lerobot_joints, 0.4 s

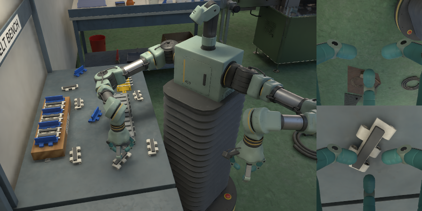R joints 78 21 -80 90 -141 117 104, 526 -75 49, 0 0 -100, -23 97 0, 38, tips 0 -27 132, 23 13 132, -23 13 132. L joints 110 80 -98 120 -124 123 -92, 360 420 170, 0 0 -100, 0 -100 0, 38, tips 0 27 133, 23 -13 132, -23 -14 132. Torso joints 369. Base. Camera 1052 660 942, -59 -56 -58, -69 73 -1
{"right_j1.pos": 78.0, "right_j2.pos": 21.1, "right_j3.pos": -79.6, "right_j4.pos": 89.6, "right_j5.pos": -141.0, "right_j6.pos": 117.3, "right_j7.pos": 104.0, "right_grip.pos": 27, "right_thumb_x.pos": 0.0, "right_thumb_y.pos": -26.8, "right_thumb_z.pos": 132.4, "right_index_x.pos": 23.3, "right_index_y.pos": 13.4, "right_index_z.pos": 132.2, "right_middle_x.pos": -23.4, "right_middle_y.pos": 13.3, "right_middle_z.pos": 132.2, "left_j1.pos": 110.1, "left_j2.pos": 80.2, "left_j3.pos": -97.5, "left_j4.pos": 119.8, "left_j5.pos": -123.5, "left_j6.pos": 122.7, "left_j7.pos": -92.4, "left_grip.pos": 27, "left_thumb_x.pos": 0.0, "left_thumb_y.pos": 26.9, "left_thumb_z.pos": 132.6, "left_index_x.pos": 23.2, "left_index_y.pos": -13.5, "left_index_z.pos": 132.4, "left_middle_x.pos": -23.2, "left_middle_y.pos": -13.5, "left_middle_z.pos": 132.4, "t1.pos": 369.0, "forward.pos": 0.0, "left.pos": 0.0, "turn_left.pos": 0.0}

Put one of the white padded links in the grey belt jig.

{"right_j1.pos": 75.1, "right_j2.pos": 20.8, "right_j3.pos": -80.0, "right_j4.pos": 88.6, "right_j5.pos": -142.4, "right_j6.pos": 114.9, "right_j7.pos": 105.0, "right_grip.pos": 17, "right_thumb_x.pos": 0.0, "right_thumb_y.pos": -22.4, "right_thumb_z.pos": 131.3, "right_index_x.pos": 18.2, "right_index_y.pos": 10.4, "right_index_z.pos": 130.6, "right_middle_x.pos": -18.2, "right_middle_y.pos": 10.3, "right_middle_z.pos": 130.6, "left_j1.pos": 110.1, "left_j2.pos": 80.2, "left_j3.pos": -97.5, "left_j4.pos": 119.8, "left_j5.pos": -123.5, "left_j6.pos": 122.7, "left_j7.pos": -92.4, "left_grip.pos": 27, "left_thumb_x.pos": 0.0, "left_thumb_y.pos": 26.7, "left_thumb_z.pos": 132.8, "left_index_x.pos": 23.3, "left_index_y.pos": -13.9, "left_index_z.pos": 132.5, "left_middle_x.pos": -23.3, "left_middle_y.pos": -13.9, "left_middle_z.pos": 132.5, "t1.pos": 369.0, "forward.pos": 0.0, "left.pos": 0.1, "turn_left.pos": 0.0}
